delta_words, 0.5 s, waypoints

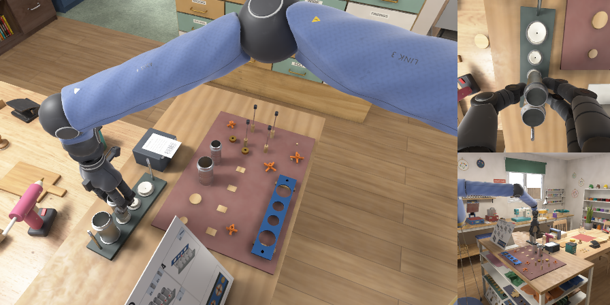R -313 791 462, 2 100 -1, 90 -2 -43, 25, tips 0 -23 176, 15 25 178, -15 24 178. Base. Camera 909, 2 77 63, 100 -2 0

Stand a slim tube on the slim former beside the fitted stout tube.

R down 23 tipaway 0 close 15t500518493i500486495m500485495 B500500500
